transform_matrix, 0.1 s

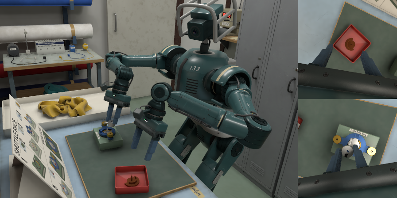R 480 -19 117, 36 18 -92, 42 -91 -2, 30. L 495 289 152, 36 5 -93, 14 -99 0, 70. Base. Camera 847 957 659, -45 -80 -39, -88 48 3
right matrix: 0.836 0.418 0.356 0.480 0.377 -0.908 0.180 -0.019 0.399 -0.016 -0.917 0.117; gripper: 0.030
left matrix: 0.924 0.136 0.359 0.495 0.127 -0.991 0.048 0.289 0.362 0.001 -0.932 0.152; gripper: 0.070
base: 0.000 0.000 0.000

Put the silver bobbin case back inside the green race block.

right matrix: 0.840 0.406 0.359 0.494 0.366 -0.914 0.178 -0.031 0.400 -0.018 -0.916 0.108; gripper: 0.000
